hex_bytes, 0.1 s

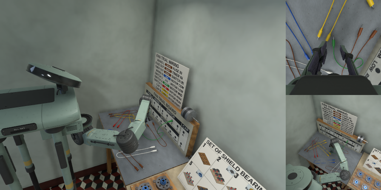R 44 785 1001, -7 99 10, 79 0 61, 41. Base. Camera 867, 3 46 89, 100 -7 0

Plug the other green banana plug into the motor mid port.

7AB80288981B7F67EAA98800800800
